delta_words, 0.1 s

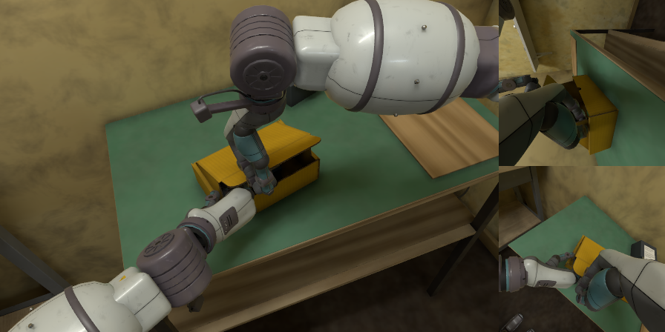R -29 522 393, 23 88 -42, -42 48 77, 0, tips 21 51 153, 30 66 155, 6 65 153. L -128 621 447, -37 50 79, -90 1 -43, 0, tips 23 -53 149, 30 -73 155, 6 -73 155. Base. Camera 710, -8 77 64, 99 10 0

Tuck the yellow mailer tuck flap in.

R away 2 ccw 1t500503499i500497499m500502501 L right 7 up 7 near 10 ccw 1t500498500i500500500m500499500 B500500500
